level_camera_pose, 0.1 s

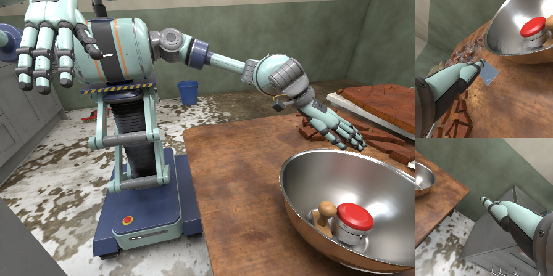R -215 83 343, 0 100 0, 21 0 -98, 30, tips 61 101 75, 26 140 101, 4 152 104, -17 143 99. L 294 326 473, 11 98 18, -88 2 47, 30, tips 55 -104 75, 27 -144 96, 4 -153 102, -18 -145 97. Camera 1007, -2 53 85, 100 5 0
R446521336500600500521500402030t500500500i500500500m500500500r500500500 L573582368511598518412502547030t500500500i500500500m500500500r500500500

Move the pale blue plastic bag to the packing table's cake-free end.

R446521336500600500521500402029t496502500i501503496m500501498r500501499 L573583368511598518412502547030i500499499
